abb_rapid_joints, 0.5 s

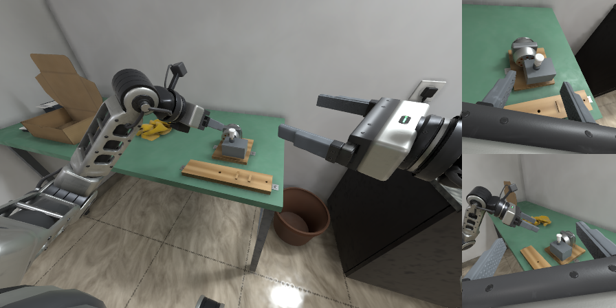R joints 36 25 -17 141 -121 65 1, 387 -24 302, 51 86 -7, 85 -50 15, 110. L joints 40 44 -16 127 -130 87 24, 495 209 200, 75 -28 -60, -35 -94 0, 70. Torso joints 306. Camera 122 26 410, 75 23 -62, 30 -95 0
T_ROB_R: MoveAbsJ [36.1,24.8,-16.8,140.8,-120.8,65.2,0.9], vmax, fine, tool0;
T_ROB_R: g_MoveTo 110.0;
T_ROB_L: MoveAbsJ [39.7,44.1,-15.9,127.4,-129.8,87.4,23.6], vmax, fine, tool0;
T_ROB_L: g_MoveTo 70.1;
Set_torso [305.5];

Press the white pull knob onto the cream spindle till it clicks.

Stop;
